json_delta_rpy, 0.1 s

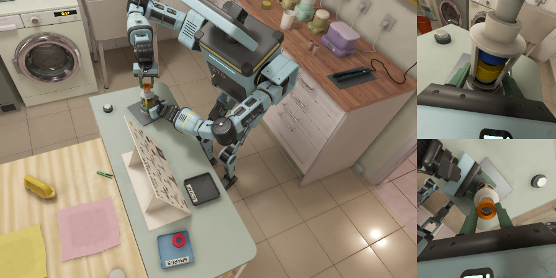R 423 -240 185, 0 0 -100, 79 -61 0, 40. L 423 -237 51, -1 -92 -40, -100 1 -1, 68. Base. Camera 1105 722 1241, -50 -38 -78, -71 70 11

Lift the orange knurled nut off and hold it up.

{"right": {"position": {"x": 2.7, "y": -4.5, "z": 10.7}, "rotation": {"roll": 0.0, "pitch": 0.0, "yaw": -2.3}, "grip": 0.31}, "left": {"grip": 0.53}}
